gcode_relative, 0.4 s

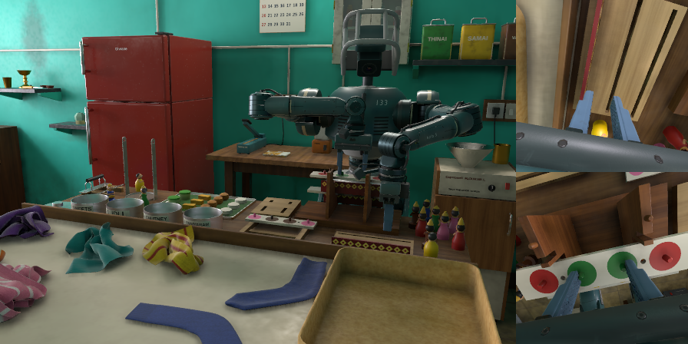R 331 -3 163, 0 0 -100, -1 -100 0, 65. L 588 129 88, 0 0 -100, -100 1 0, 26. Base. Camera 1738 170 475, -92 -32 -22, -33 94 1

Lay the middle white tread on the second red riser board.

T1 G91 G1 X1.8 Y-0.2 Z-8.9 A0.0 B0.0 C0.0 S55.3
